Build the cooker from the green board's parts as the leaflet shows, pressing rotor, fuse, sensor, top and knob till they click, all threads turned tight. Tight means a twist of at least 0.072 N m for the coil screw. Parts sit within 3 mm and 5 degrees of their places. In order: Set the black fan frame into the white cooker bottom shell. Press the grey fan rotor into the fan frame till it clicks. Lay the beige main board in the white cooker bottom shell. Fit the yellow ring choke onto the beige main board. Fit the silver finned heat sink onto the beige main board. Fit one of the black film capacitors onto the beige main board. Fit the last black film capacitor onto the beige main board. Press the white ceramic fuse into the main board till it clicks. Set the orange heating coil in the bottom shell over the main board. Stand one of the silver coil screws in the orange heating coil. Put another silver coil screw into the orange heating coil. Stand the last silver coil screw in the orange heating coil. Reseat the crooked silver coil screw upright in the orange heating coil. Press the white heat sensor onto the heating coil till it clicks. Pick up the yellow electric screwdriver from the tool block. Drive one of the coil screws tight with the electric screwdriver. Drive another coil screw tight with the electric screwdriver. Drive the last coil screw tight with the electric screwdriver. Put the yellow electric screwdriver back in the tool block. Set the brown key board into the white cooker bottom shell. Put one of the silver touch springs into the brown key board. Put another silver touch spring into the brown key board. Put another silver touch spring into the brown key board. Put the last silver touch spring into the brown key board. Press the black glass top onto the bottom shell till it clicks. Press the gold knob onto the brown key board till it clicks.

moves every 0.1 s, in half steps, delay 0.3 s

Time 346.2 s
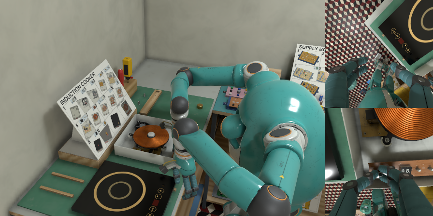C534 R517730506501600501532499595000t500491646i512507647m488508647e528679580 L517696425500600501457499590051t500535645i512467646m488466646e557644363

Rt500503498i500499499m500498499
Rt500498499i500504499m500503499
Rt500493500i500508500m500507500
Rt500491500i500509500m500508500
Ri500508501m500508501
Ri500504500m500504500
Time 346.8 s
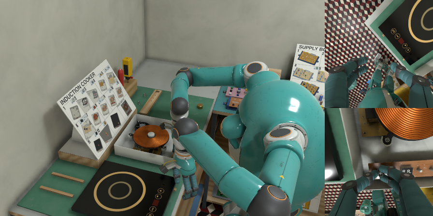C534 R517730506501600501532499595002t500490645i512509646m488509646e528679580 L517696425500600501457499590051t500535645i512467646m488466646e557644363

hold
hold
R500498500
R500494500
R499474503
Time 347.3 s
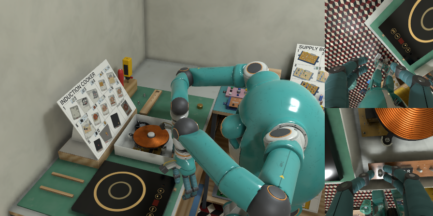C534 R517730506501600501532499595018t500481645i512517646m488517646e528679580 L517696425500600501457499590051t500535645i512467646m488466646e557644363

R499446507
R500442537500508500500
R503460579500522500500
R503480611500532500500
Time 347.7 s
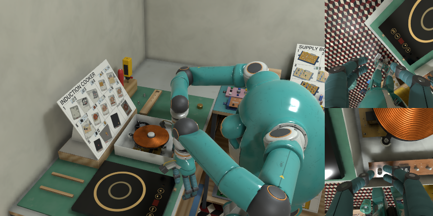C534 R517724507500600501532499595018t500481645i512517646m488517646e527675580 L517696425500600501457499590051t500535645i512467646m488466646e557644363

R502490623500534500500
R502494623500534500500
R503494620502532499500
R504494622502532499500
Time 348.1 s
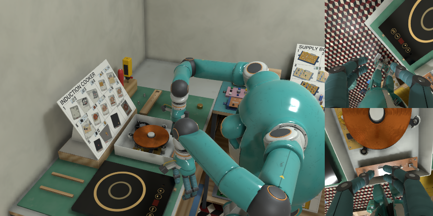C534 R517719524500600500548500588018t500481645i512517646m488517646e533672593 L517696425500600501457499590051t500535645i512467646m488466646e557644363

R504496622500534500500e593462578
R502496623500534500500
R501494621502532499500
R501492621502532499500
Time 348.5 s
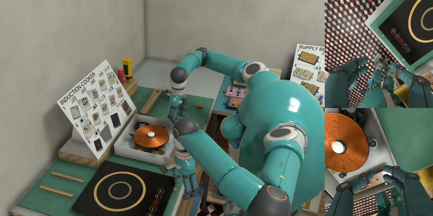C534 R517717551500600500568500573019t500481645i512517646m488517646e551668614 L517696425500600501457499590051t500535645i512467646m488466646e557644363

R501494621500532500500
R503494620500532500500
R501494621501534502500
R501494621503534501500
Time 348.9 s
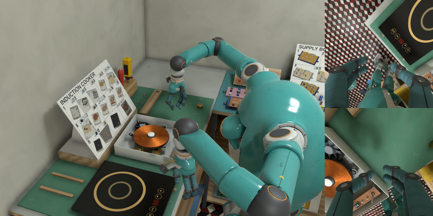C534 R517716577501600500584499554019t500481645i512517646m488517646e571659626 L517696425500600501457499590051t500535645i512467646m488466646e557644363

R501494621502532499500
R502494623500532500500
R502494623500534500500
R501494621500534500500
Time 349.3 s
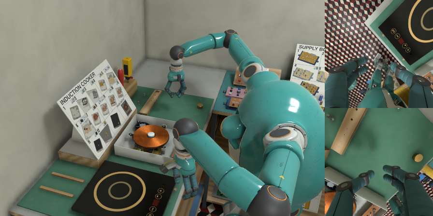C534 R517715607500600500596500529019t500481645i512517646m488517646e588649630 L517696425500600501457499590051t500535645i512467646m488466646e557644363

R501496621500532500500
R501518606501528502500
R501552580503522501500
R499572548502512499500
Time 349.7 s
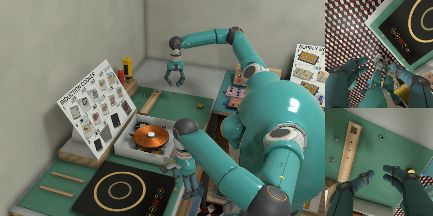C534 R517714630500600499600500507019t500481645i512517646m488517646e592646630 L517696425500600501457499590051t500535645i512467646m488466646e557644363

R500574520502504499500
R499556503
R499534498
R499516498
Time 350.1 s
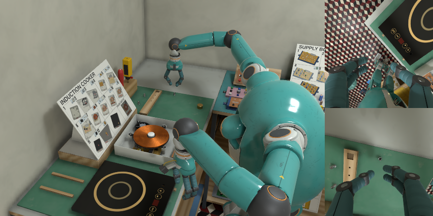C534 R518725645501600499600499494019t500481645i512517646m488517646e590651631 L517696425500600501457499590051t500535645i512467646m488466646e557644363

hold
R499502498
R500502500
hold
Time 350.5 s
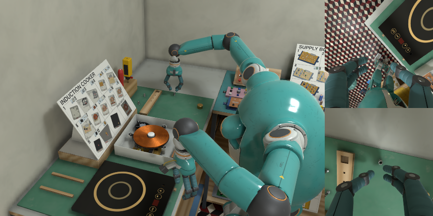C534 R518732645500600500600500494019t500481645i512517646m488517646e589654631 L517696425500600501457499590051t500535645i512467646m488466646e557644363

hold
hold
R503514512
R505528522500502500500
R503534518
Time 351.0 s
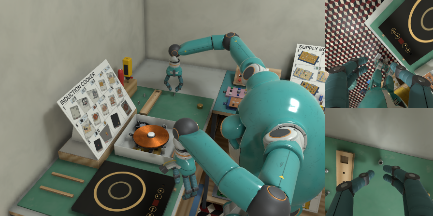C534 R518732645500600500600500494019t500481645i512517646m488517646e589654631 L517696425500600501457499590051t500535645i512467646m488466646e557644363

R502530510
R500524504501500502500
R500520500
R500512500e497498499
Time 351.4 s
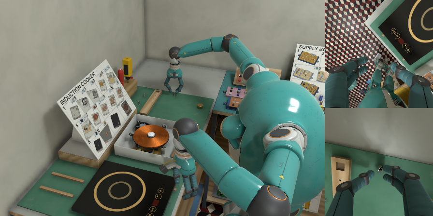C534 R518738648500600500600500493019t500481645i512517646m488517646e588657631 L517696425500600501457499590051t500535645i512467646m488466646e557644363

hold
hold
hold
Rt500503500i500497500m500496500
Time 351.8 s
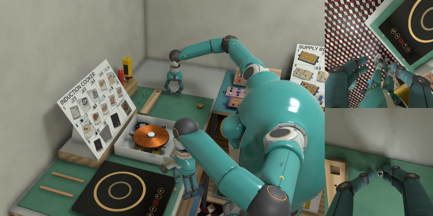C534 R518741648500600500600500493019t500481645i512517646m488517646e588658631 L517696425500600501457499590051t500535645i512467646m488466646e557644363

Rt500504500i500496500
Rm500496500
Rt500504500i500496500m500496500
Rt500504500i500496500m500496500
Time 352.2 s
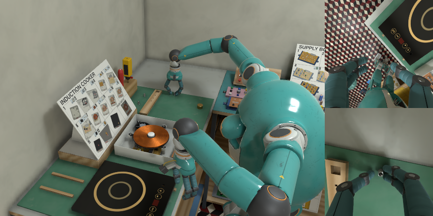C534 R518741648500600500600500493014t500483645i512515646m488515646e588658631 L517696425500600501457499590051t500535645i512467646m488466646e557644363

Rt500504500i500496500m500496500
Rt500504500i500496500m500495500
Rt500504500i500496500m500495500
Rt500499500i500495500m500495500
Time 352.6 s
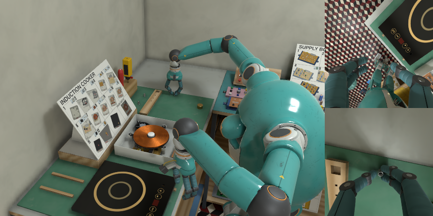C534 R518741648500600500600500493006t500488645i512511646m488511646e588658631 L517696425500600501457499590051t500535645i512467646m488466646e557644363

Rt500501500i500499500m500499500
Rt500504498i500497498m500497498
Rm500498498
R500496500t500506498i500497498m500497498
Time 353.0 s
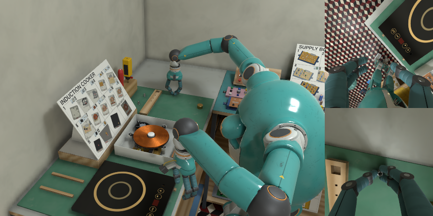C534 R518741648500600500600500493002t500488646i512508647m488507647e588658631 L517696425500600501457499590051t500535645i512467646m488466646e557644363

R500468500i500497499
R499436498
R501410497
R502404490499496498500
